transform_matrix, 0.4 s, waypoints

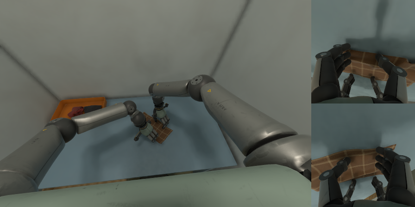R 521 -81 827, -26 -5 -97, -65 -73 21, 62, tips 0 -41 145, 23 39 147, 0 39 147, -23 39 147. L 434 2 826, -5 -25 -97, 71 68 -21, 61, tips 0 40 145, 23 -39 146, 0 -39 147, -23 -39 146. Base. Head -6 53. Camera 129 -6 1590, 60 -6 -80, -10 -100 0
right matrix: 0.719 -0.647 -0.256 0.521 -0.679 -0.732 -0.055 -0.081 -0.152 0.213 -0.965 0.827; gripper: 0.062; thumb: 0.000 -0.041 0.145; index: 0.023 0.039 0.147; middle: 0.000 0.039 0.147; ring: -0.023 0.039 0.147
left matrix: -0.705 0.708 -0.047 0.434 0.695 0.676 -0.247 0.002 -0.143 -0.207 -0.968 0.826; gripper: 0.061; thumb: 0.000 0.040 0.145; index: 0.023 -0.039 0.146; middle: 0.000 -0.039 0.147; ring: -0.023 -0.039 0.146
base: 0.000 0.000 0.000
head: -0.099 0.919

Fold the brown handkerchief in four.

right matrix: 0.715 -0.654 -0.247 0.523 -0.684 -0.728 -0.055 -0.084 -0.144 0.208 -0.967 0.828; gripper: 0.065; thumb: 0.000 -0.043 0.145
left matrix: -0.705 0.707 -0.053 0.435 0.695 0.674 -0.249 0.002 -0.140 -0.213 -0.967 0.829; gripper: 0.064; thumb: 0.000 0.042 0.145
head: -0.093 0.921
